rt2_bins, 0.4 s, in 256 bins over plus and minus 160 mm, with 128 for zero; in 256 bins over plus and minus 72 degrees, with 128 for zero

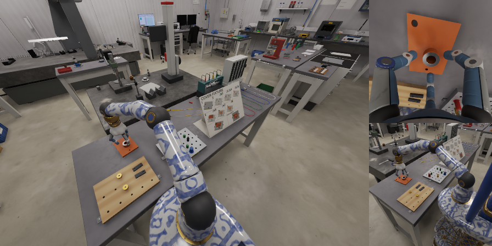R 647 94 55, 0 1 -100, -24 -97 -1, 62, tips 0 -39 147, 33 19 146, -34 19 146. Base. Camera 5 100 685, 57 -45 -68, -62 -79 0

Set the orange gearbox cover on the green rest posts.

0 127 127 116 128 128 128 164 128 135 128 123 125 128 133 124 128 128 128 128
